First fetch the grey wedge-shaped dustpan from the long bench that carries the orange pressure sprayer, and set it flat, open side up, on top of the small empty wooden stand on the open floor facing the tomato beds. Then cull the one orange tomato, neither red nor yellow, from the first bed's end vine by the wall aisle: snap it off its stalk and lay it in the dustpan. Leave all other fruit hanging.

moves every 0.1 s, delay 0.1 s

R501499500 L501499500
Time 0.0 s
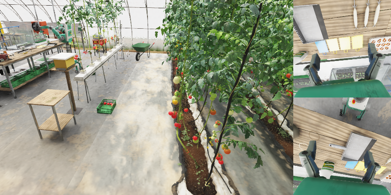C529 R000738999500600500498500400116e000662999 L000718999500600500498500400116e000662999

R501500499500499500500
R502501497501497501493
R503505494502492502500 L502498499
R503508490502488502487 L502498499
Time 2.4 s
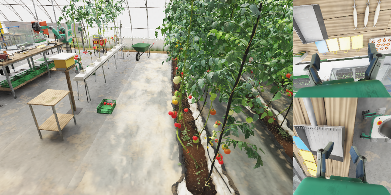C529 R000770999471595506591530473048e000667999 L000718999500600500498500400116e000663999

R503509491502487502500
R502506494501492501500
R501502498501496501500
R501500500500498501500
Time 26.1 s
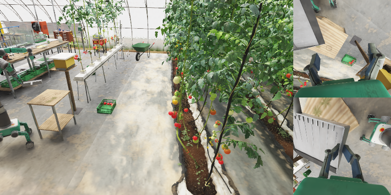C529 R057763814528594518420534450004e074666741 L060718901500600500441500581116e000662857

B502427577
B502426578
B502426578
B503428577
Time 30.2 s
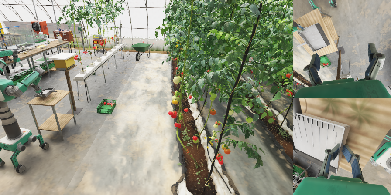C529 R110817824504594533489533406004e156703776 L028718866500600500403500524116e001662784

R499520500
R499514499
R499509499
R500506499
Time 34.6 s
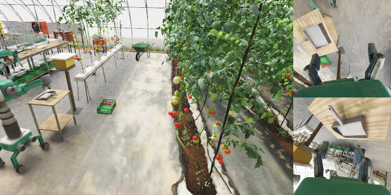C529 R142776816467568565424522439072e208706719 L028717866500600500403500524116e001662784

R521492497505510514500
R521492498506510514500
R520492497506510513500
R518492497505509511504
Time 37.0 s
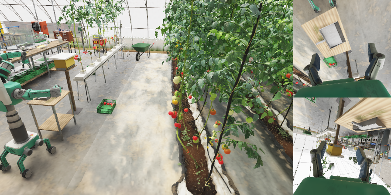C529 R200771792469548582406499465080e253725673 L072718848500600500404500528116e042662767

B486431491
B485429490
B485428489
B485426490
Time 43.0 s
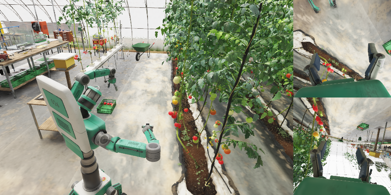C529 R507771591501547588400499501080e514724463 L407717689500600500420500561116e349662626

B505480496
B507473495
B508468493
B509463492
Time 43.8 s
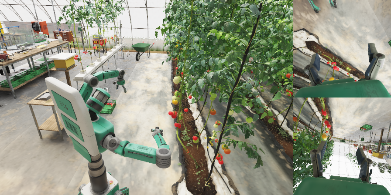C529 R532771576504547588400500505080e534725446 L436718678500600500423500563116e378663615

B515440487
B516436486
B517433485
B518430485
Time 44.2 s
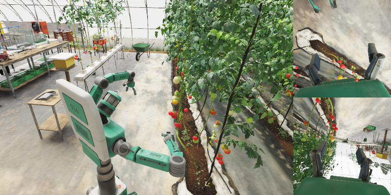C529 R557771560507547588400500509080e554725430 L465718665500600500425500566116e404662605

R500499498 B518429485
B518428484
B518427484
B519427484
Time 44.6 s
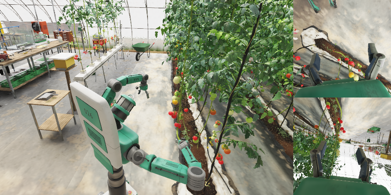C529 R587771539511547587401499513081e578725409 L499718648500600500428500570116e436663591

B518428484
B518429484
B517430485
B517432486
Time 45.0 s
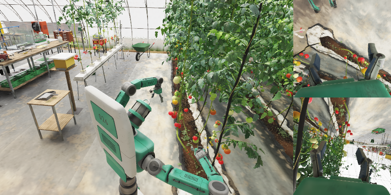C529 R616772516515547587402499518080e601725387 L534718629500600500432500573116e467663575

B516436486
B516439486
B515442487
B514446489
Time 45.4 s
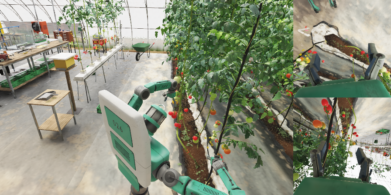C529 R641772494519547586402499522080e620725366 L564717610500600500435500576116e495662560

B513452490
B511457490
B510462491
B508467493
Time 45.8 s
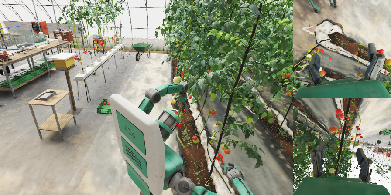C529 R660772477522547585403499525080e635725350 L587717595500600500437500578116e515662547

B507473495
B505479496
B504485497
B502492498
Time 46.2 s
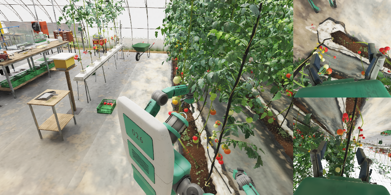C529 R670771467523547585404499527080e643725340 L599717587500600500439500579116e527662540

hold
hold
hold
hold
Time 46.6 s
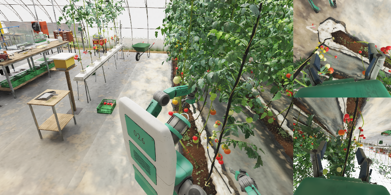C529 R671771465523547585404499527080e645725339 L600718586500600500439500579116e529662539

hold
hold
hold
hold
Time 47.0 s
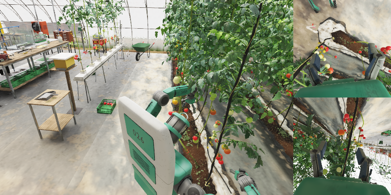C529 R671771465524547585404499527080e644725338 L600718586500600500439500579116e529662538

hold
hold
R500500505
R502503510501500499500
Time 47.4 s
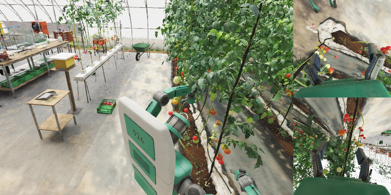C529 R672771465524547585404499527080e644725338 L600718585500600500439500579116e529662538

R505508520503500499500
R507512529504500499500
R508515537505500498500
R510517542506501498500
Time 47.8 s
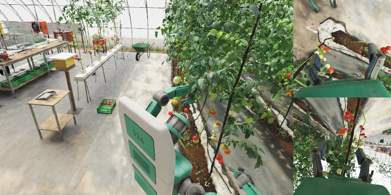C529 R674776475524544587404500527080e650727346 L600718585500600500439500579116e529662538

R511518544507501498500e519541538 Le504503501
R512518545507501498500e514547538
R513519544506501497500e508554536
R513518544506501497500e503556537
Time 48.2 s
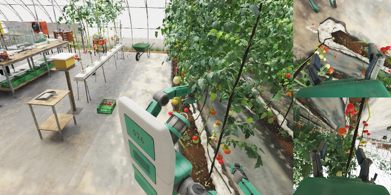C529 R679784494525535590404499527080e657742361 L600718585500600500439500579116e529662538

R513518544506501498500e500551540
R512517545505501498500e498543543
R512515546504501498500e496536546
R513513545e495530548
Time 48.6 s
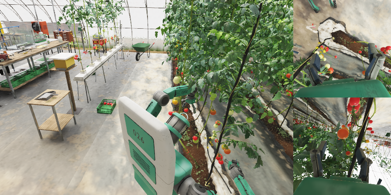C529 R685793513527528592404500528080e658762378 L601718585500600500439500579116e529662538

R512510541e495521545
R510507535e495513540
R506504525e496507530
R503501515e498503520
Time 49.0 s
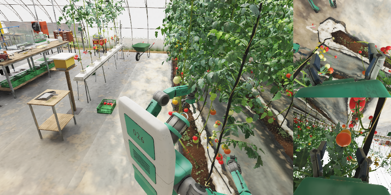C529 R690798529527527593404500528081e655771395 L601718586500600500439500579116e529662538

R501499506
hold
R499498500
hold
hold
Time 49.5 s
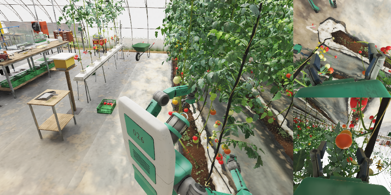C529 R690798532527526592404500528080e655772400 L600717585500600500439500579116e529662538

hold
R498498501
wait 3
R498500505501500500500
R499502511501499500497
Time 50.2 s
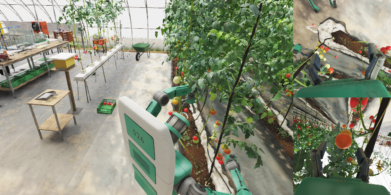C529 R690798532527526592404500528081e655772400 L600718585500600500439500579116e529662538

R501505520e495503526
R504506526500500500494e494502533
R502507525e495498533
R503504520500501500495e497493528
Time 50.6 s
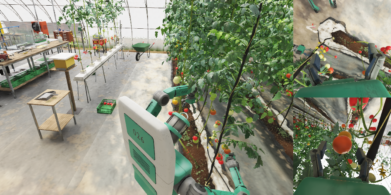C529 R691801540526526593404500527077e653773409 L600717585500600500439500579116e529662538

R503501514e498492523
R502501511500500500500e498493519
Re499495512
hold
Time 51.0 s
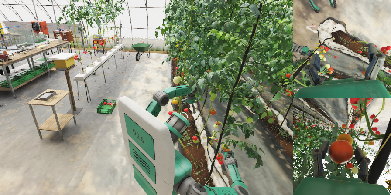C529 R693803547527526593404499528072e652771417 L600718586500600500439500579116e529662538

R498499499
R498499499500500500475
hold
hold
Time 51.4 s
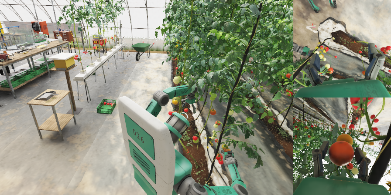C529 R693803547527526593404500528072e652771418 L600718586500600500439500579116e529662538

hold
hold
hold
R497498500500500500493
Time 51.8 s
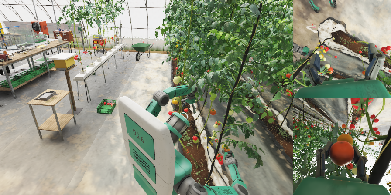C529 R693803547527526593404500528051e652770418 L600718586500600500439500579116e529662538

hold
hold
hold
R500499500499499497500
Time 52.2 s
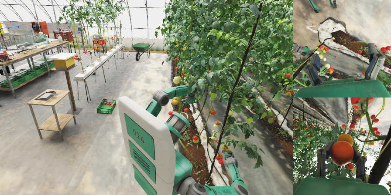C529 R693803547527526593404500528048e652770418 L600718586500600500439500579116e529662538

R502499499498498494507
R504499498497498490500
R507500497496498488500
R509500496496498488500
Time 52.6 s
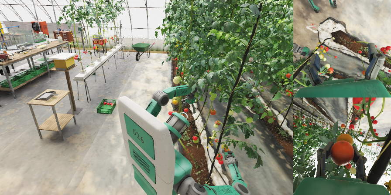C529 R693803547526525593403506525049e652769418 L600717586500600500439500579116e529662538

R511501495496499490500
R511502495497500493505
R510501495
hold
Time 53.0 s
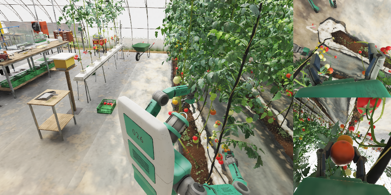C529 R694803548525526593404517521049e653767419 L600718586500600500439500579116e529662538

hold
hold
hold
R508499488
R506499480
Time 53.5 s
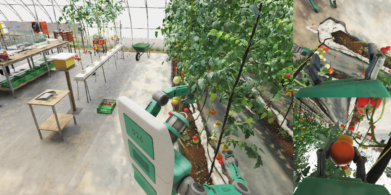C529 R694803548525526593404518521049e653767419 L600718586500600500439500579116e529662538

R502499467
R497499451499502500500e501521452
R485495449499501501500e497523448
R482494449496503503500e496517449
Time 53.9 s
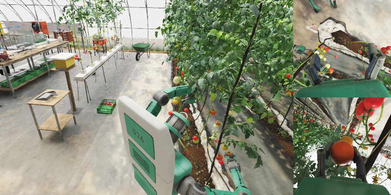C529 R693804534527527592404518523048e654772406 L601717585500600500439500579116e529662537

R480492452493505506500e498506453
R479491455490507508500e500497460
R480490458488508509500e504486468
R482490462487509510500e506480475
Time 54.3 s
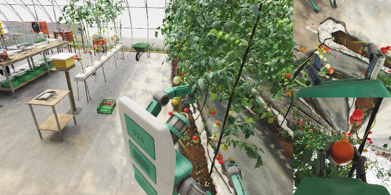C529 R686801513532540586405512529048e652777385 L601717585500600500439500579116e529662538

R483490464487509510500e506480480
R482490464486509510500e505482483
R482490463486509510500e504483485
R482489463487509511500
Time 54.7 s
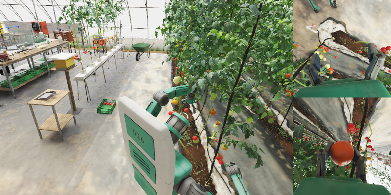C529 R679798498536560572409506540048e654770375 L600718585500600500439500579116e529663538

R483490464487509511500
R483490463487509510500
R482490463486509510500e502486491
R482490464486509510500e502487493
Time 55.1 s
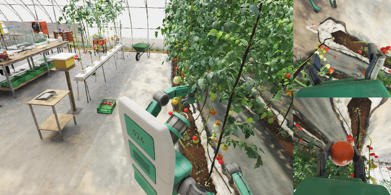C529 R673794482534576555414502551048e655762368 L600718585500600500439500579116e529662538

R483490466487508510500e502487494
R485490469489508509500e501489494
R488492477491506507500
R492494485494504504500
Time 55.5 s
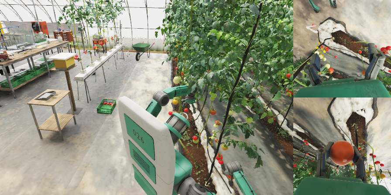C529 R666791468529588537421500561048e656757364 L600717585500600500439500579116e529662538

R496497493497502502500
R498498498
hold
hold
hold
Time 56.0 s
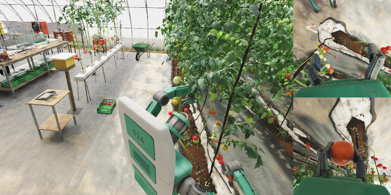C529 R665791465527590533422501563048e656755364 L600718585500600500439500579116e529662538

hold
B499503501
B498510503
B496519505
B494527508
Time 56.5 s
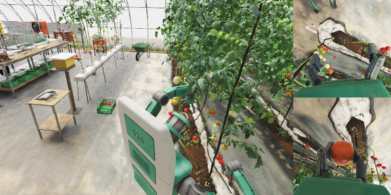C529 R664791467527590534422500562048e655755366 L599717586499600500438499579116e527662539

B492534510
B490541512
B489546513
B487552515
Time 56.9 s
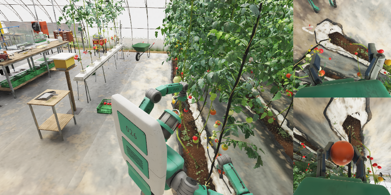C529 R650791482526590534420501560048e647755379 L581718600500600500436500577116e513662549

B486556517
B485561518
B484565520
B483568520
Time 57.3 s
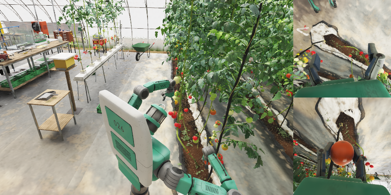C529 R629791503524590535417500556048e631755400 L554717618500600500432500573116e489662563

B483570521
B483571521
B482572522
B482571521
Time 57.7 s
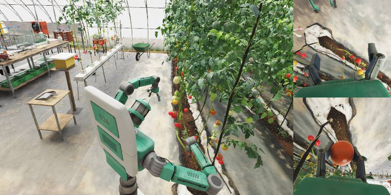C529 R601791529522590537414501550048e609755425 L519718638500600500428500569116e459662579

B483570521
B484567520
B484564519
B485561518
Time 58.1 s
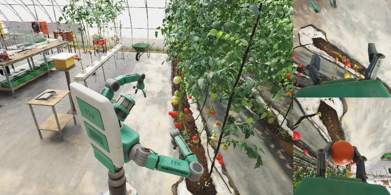C529 R571791552520590538411501545048e586755448 L483718656500600500424500565116e427662593

R499498498 B486556517
B488551516
B489545514
B491539511
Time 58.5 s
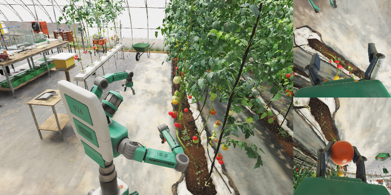C529 R547790569518590539409501541048e566755466 L453718669500600500421500561116e400662603

B493532509
B494525508
B496518506
B498510503
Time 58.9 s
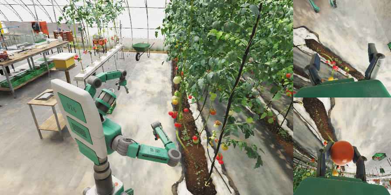C529 R533790578517590539408501538048e554755477 L437718675500600500419500559116e384662609

B500504502
B504504505
B509509510
B515516516
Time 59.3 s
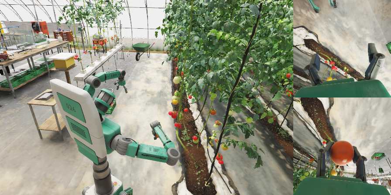C529 R532791580516590540407500537048e552755480 L435717676500600500418500558116e381662610

B519523522
L492501505 B524528527
B528533532
B532537537
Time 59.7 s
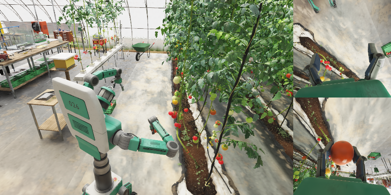C529 R524791603513590541405500530048e552755502 L421717692500600500414500552116e372662620

B535541542
B539544546
B542547549
B543550552
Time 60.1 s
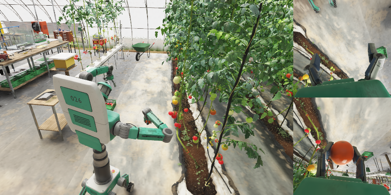C529 R507791640508590542402501518048e547755542 L392717716500600500409500541116e354662638

B544553555
B547556557
B548557557
B548557557
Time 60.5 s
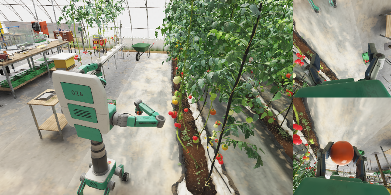C529 R478791684501590543400500502048e534755593 L353717740500600500403500525116e328662657

B547557557
B546556557
B545554555
B544551553
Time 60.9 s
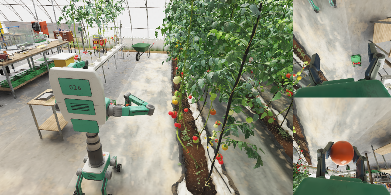C529 R440791725494590542401501485048e511755644 L308718759500600500400500509116e298662672

B542549550
B539546546
B536542543
B532537539
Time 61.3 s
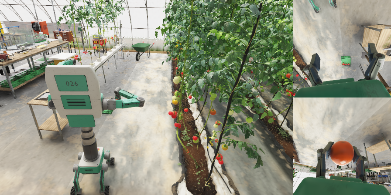C529 R403791754488590541404501471048e485755685 L268718769500600500400500494116e269662682

B528533534
B524528528
B520522523
B515516518
